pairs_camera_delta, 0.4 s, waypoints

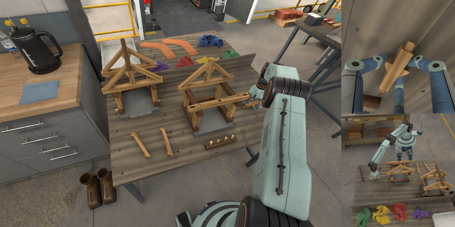R 489 -56 958, 1 60 80, -32 -76 57, 38, tips 0 -31 146, 18 14 144, -21 16 145. Base. Head -17 53. Camera 1526, 0 -61 -80

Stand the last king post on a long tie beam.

position x=-2 y=-23 z=-32 rotation rx=-0.5 ry=-0.7 rz=-0.1 grip=-15 thumb thumb_x=+0 thumb_y=+15 thumb_z=-5 index index_x=-3 index_y=-9 index_z=-2 middle middle_x=+7 middle_y=-13 middle_z=-4 | base forward=+0 left=+0 turn_left=+0.0 | head pan=+0.1 tilt=+0.0
